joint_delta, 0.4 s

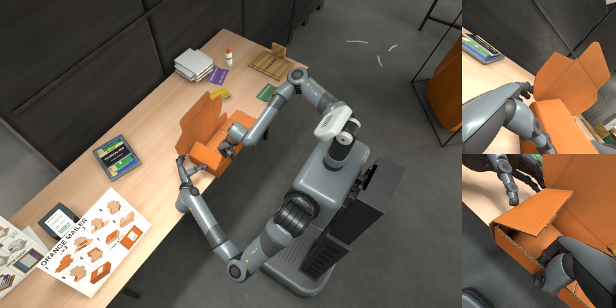R joints 78 46 -88 116 62 -73 87, 488 2 930, -34 -3 -94, 94 8 -34, 0, tips 17 37 122, 24 53 124, 6 52 121, -13 51 119. L joints 10 42 -14 103 103 -37 26, 591 131 986, -3 -98 -19, -100 2 3, 96, tips 16 7 122, 30 -114 115, 6 -120 114, -20 -122 111. Torso joints 688. Base. Camera 10 598 2237, 32 -40 -86, -82 -57 -4

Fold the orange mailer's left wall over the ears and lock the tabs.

R500499500496505501495501t502523490i499489496m500494497r500500500 L444521427620178657796500t500506498i500498500m500500501r500503502 B500500500
